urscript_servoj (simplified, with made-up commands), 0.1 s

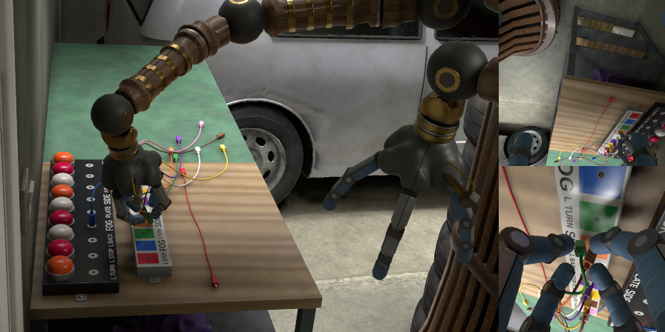R joints 16 81 -106 62 89 -96 90, 733 -152 78, -29 -31 -91, 74 -67 0, 30, tips 0 -25 179, 25 0 179, 0 25 179, -25 0 179. L joints 99 97 -84 143 -75 77 102, 395 368 322, 5 -20 -98, 53 83 -15, 195, tips 0 110 179, 110 0 179, 0 -110 179, -110 0 179. Torso joints 453. Base. Camera 892 1336 885, -23 -88 -42, -97 21 10
right: servoj([0.2846, 1.4128, -1.8525, 1.0856, 1.5578, -1.6806, 1.5626])
right: rq_move(215)
right: set_thumb([0.000, -0.025, 0.179])
right: set_index([0.025, 0.000, 0.179])
right: set_middle([0.000, 0.025, 0.179])
right: set_ring([-0.025, 0.000, 0.179])
left: servoj([1.7206, 1.6968, -1.4688, 2.5025, -1.3047, 1.3510, 1.7859])
left: rq_move(0)
left: set_thumb([0.000, 0.110, 0.179])
left: set_index([0.110, 0.000, 0.179])
left: set_middle([0.000, -0.110, 0.179])
left: set_ring([-0.110, 0.000, 0.179])
set_torso([0.453])
set_base([0.000, 0.000, 0.0000])

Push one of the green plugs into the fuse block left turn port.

right: servoj([0.2855, 1.4117, -1.8526, 1.0869, 1.5569, -1.6799, 1.5635])
right: rq_move(228)
right: set_thumb([0.000, -0.020, 0.179])
right: set_index([0.019, 0.000, 0.179])
right: set_middle([0.000, 0.019, 0.179])
right: set_ring([-0.019, 0.000, 0.179])
set_base([0.000, 0.000, 0.0001])
